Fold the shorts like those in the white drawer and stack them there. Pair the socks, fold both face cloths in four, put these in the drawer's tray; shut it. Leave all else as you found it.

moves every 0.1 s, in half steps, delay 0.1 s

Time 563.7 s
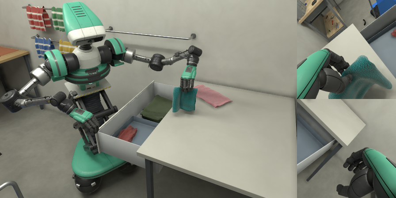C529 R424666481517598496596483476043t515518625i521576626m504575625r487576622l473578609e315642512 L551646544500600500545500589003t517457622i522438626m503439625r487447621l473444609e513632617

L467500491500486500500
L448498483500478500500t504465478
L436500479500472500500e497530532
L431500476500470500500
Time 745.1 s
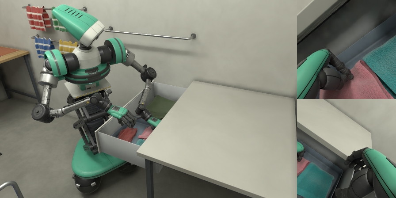C529 R467677507530595504590473467060t515510625i521584626m504584625r488585621l472586609e350664515 L514730538526594477420534550000t512449620i521456623m507445628r487452622l473452610e496666642

hold
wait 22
L502502500
L506502499
L507500496
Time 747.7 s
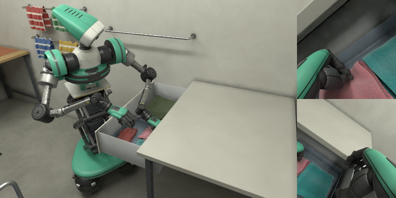C529 R467677507530595504590473467060t515510625i521584626m504584625r488585621l472586609e350664515 L514730538526594477420534550000t511449620i521457623m505445628r487453622l473452610e496666642

L509500496
L511500494
L511500494
L509500494
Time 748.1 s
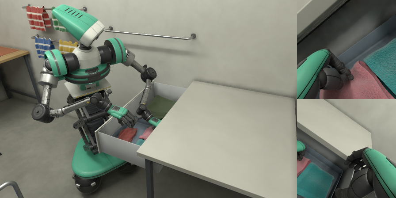C529 R467677507530595504590473467060t515510625i521584626m504584625r488585621l472586609e350664515 L516730537526594477420534550000t511449620i521457623m505445628r487453622l473452610e496666641

L509502496502500500500
L507502496
L505500497
hold
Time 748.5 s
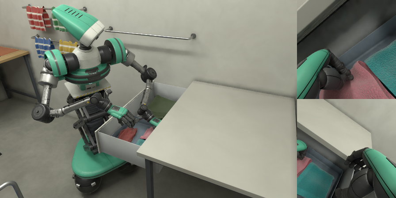C529 R467677507530595504590473467060t515510625i521584626m504584625r488585621l472586609e350664515 L518730536526594478420534550000t511449620i521458623m505445628r487453622l473452610e496666640

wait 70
Li497518489
hold
hold
L500498502
hold
L502496500
L502496500498500500500
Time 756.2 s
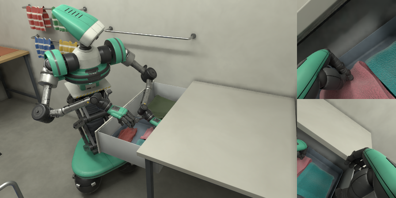C529 R467677507530595504590473467060t515510625i521584626m504584625r488585621l472586609e350664515 L518729536526594478420534550000t511449620i521458622m505445628r487453622l473452610e496666640

hold
hold
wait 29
L502500500
L504500499
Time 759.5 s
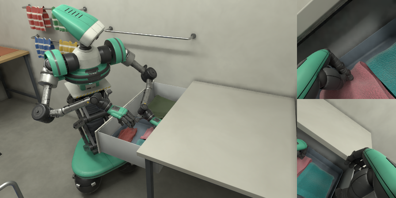C529 R467677507530595504590473467060t515510625i521584626m504584625r488585621l472586609e350664515 L518729536526594477420534550000t511449620i521458622m505445628r487453622l473452610e497666640

L507498496
L509498496
L509498494
L507498494
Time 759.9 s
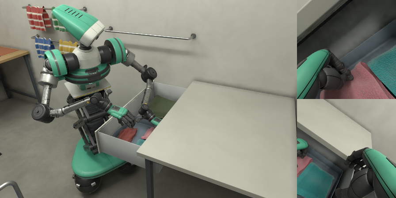C529 R467677507530595504590473467060t515510625i521584626m504584625r488585621l472586609e350664515 L520729535526594477420534550000t511449620i521458622m505445628r487453622l473452610e497666640

L507498496502500498500
L506500499
L502500500500500500500
hold
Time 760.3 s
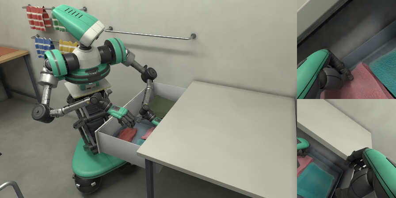C529 R467677507530595504590473467060t515510625i521584626m504584625r488585621l472586609e350664515 L521729534527594478421534550000t511449620i521458622m505445628r487453622l473452610e497666639

hold
L500500500
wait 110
L496490503498500498500
L491482504497500495500t509471481i497516491m500517491
L483478508t509472482i498515491e506492507
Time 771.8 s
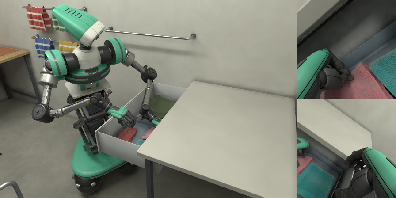C529 R467677507530595504590473467060t515510625i521584626m504584625r488585621l472586609e350664515 L521728534527594477421535550000t511449620i521459622m505445628r487453622l473452610e497665639

L478478511500498500500t509471481i497516490l500499500
L475478516505498503500t508480489i498509495m504512493r500498500l499497500
L473482520508496507500t505496499i500499500m504507496r500496500l500496500
L472484522508496511500t502515504i501487503m502496499r500493499l499488501
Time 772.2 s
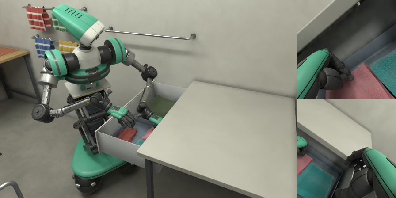C529 R467677507530595504590473467060t515510625i521584626m504584625r488585621l472586609e350664515 L516723537528593478421536549000t512448620i521458622m502447627r487452622l473451609e498664641

L470488525508496511500t501512503i501490503m501500498r500495500l500495500
L468490525510498510500t501517503i502486503m500495499r500491500l500493499
L468494525510498510500t501514504i503489504m500499500r500496500l500499499
L469496527508496511500t502518504i502484504m500494500r500492500l500493500
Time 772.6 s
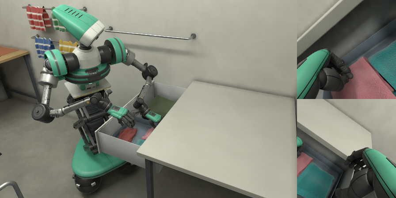C529 R467677507530595504590473467060t515510625i521584626m504584625r488585621l472586609e350664515 L510721542522596484417527549000t511451620i521454623m504443626r487445622l473442609e498663644

L469498527508494511500t501506501i500495501m500498500r500498500l500497500
L469502527509494512500t501507500i499493499m500495499r500494500l500494500
L469506527509494514500t501501500i499498499m500499499r500499500l500499500e503496505
L471506527509494514500t501505501i499495500m500495500r500495500l500495500
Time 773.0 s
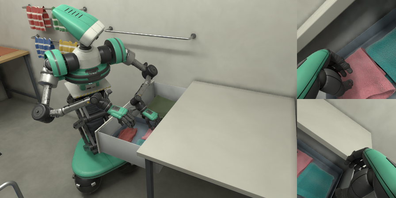C529 R467677507530595504590473467060t515510625i521584626m504584625r488585621l472586609e350664515 L503721548514599491414517548013t513467624i523439626m504439626r487439621l473437609e498663646

L474508524509494512500t501503500i499497500m500497500r500497500l500497500
L480514521509496512500t501504500i499497500m500496500r500496500l500496500
L485518515506496511500t501502500
L492520510506498509500m500499500r500499500
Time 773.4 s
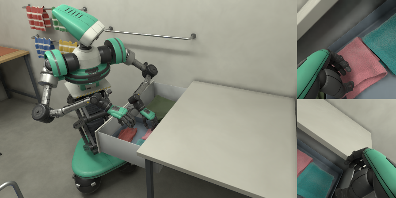C529 R467677507530595504590473467060t515510625i521584626m504584625r488585621l472586609e350664514 L497723554503600498411504545023t515472624i521434626m504434625r487434621l473432609e498663647

L495522505
L498514500
hold
hold
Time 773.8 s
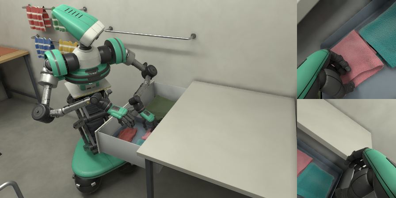C529 R467677507530595504590473467060t515510625i521584626m504584625r488585621l472586609e350664514 L496727555500600500410500544024t515473624i521434626m504433625r487433621l473431609e497664647

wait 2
L502502502
L502506502498498498500
L500508500497498496500
L500510498497498495500
L500512500496498493500
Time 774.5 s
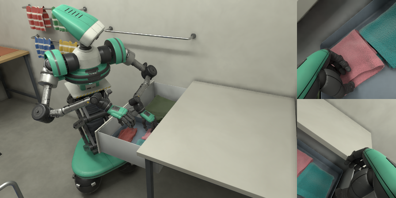C529 R467677507530595504590473467060t515510625i521584626m504584625r488585621l472586609e350664514 L496728555502600499410502543024t515473624i521434626m504433625r487433621l473431609e497664647

L500512500496496493500
L500510500
L500508500499498496500
Li500499499
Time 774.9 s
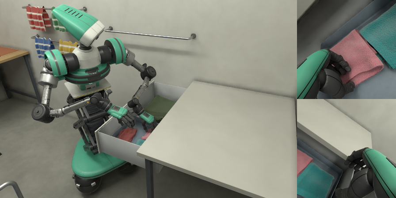C529 R467677507530595504590473467060t515510625i521584626m504584625r488585621l472586609e350664514 L496730555506600497409507541024t515473624i521434626m504434625r487433621l473431609e495666647

hold
L500502502
Li499499500
Lt500496499i499500500m500501500r500505500l500505500
Lt501490498i500503500m500502500
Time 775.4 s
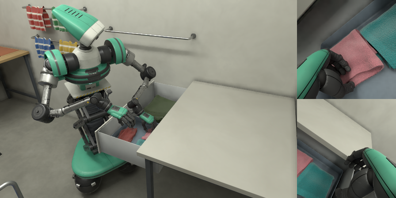C529 R467677507530595504590473467060t515510625i521584626m504584625r488585621l472586609e350664515 L496731555508600497409508541024t515473624i521434625m504434625r487433621l473431609e495666647

L500504500t501485496i500506499m500504499
Lt500504501i500499501m500499500r500496500l500496500
Li500497501
Li500496501m501497501r500494500
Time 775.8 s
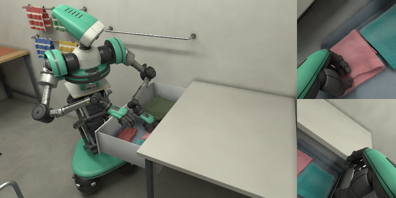C529 R467677507530595504590473467060t515510625i521584626m504584625r488585621l472586609e350664515 L497731554508600497409509541011t516463622i521437624m504436624r487437621l473435609e495666646

L500504502i500496501m501498501
Lm500498501
Lm500498501
Li501497501
hold
Lt500498500i500500501m500501500r500501500l500502500
Lt501492498i500504499m500502499r500507500l500506500
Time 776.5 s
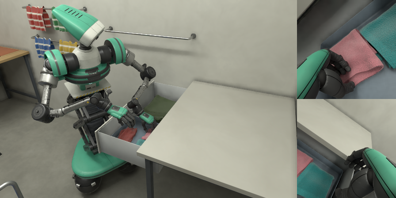C529 R467677507530595504590473467060t515510625i521584626m504584625r488585621l472586609e350664515 L496731555508600497409509541024t515473624i521434626m504433625r487432621l473431609e495666647

Lt501483495i499509497m500505498r500508500l500506500
Lt502481494i499511496m500505498l500505500
Lt501484495i499510497m500504499
Lt502485494i500509497m500505499r500502500
